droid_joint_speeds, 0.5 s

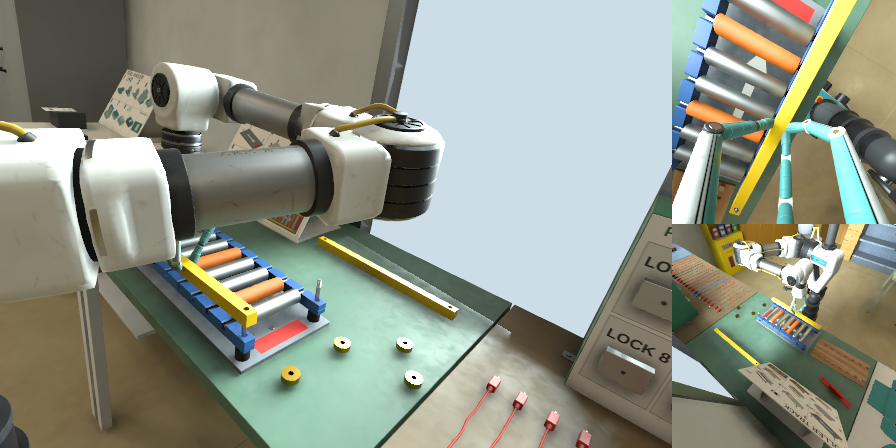R joints 101 14 -87 116 -81 93 97, 312 63 88, -3 -3 -100, -99 -10 4, 10, tips 0 -22 198, 6 4 198, -1 5 198. Torso joints 283. Base. Camera 118 -540 453, 62 68 -38, 77 -62 16

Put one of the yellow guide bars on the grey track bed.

[-0.05, 0.03, -0.03, 0.04, -0.07, -0.05, 0.00, 0.77, 0.000, 0.000, 0.000, 0.000, 0.000, 0.000, 0.000, 0.000, 0.000, 0.000, 0.000, 0.000, 0.000]
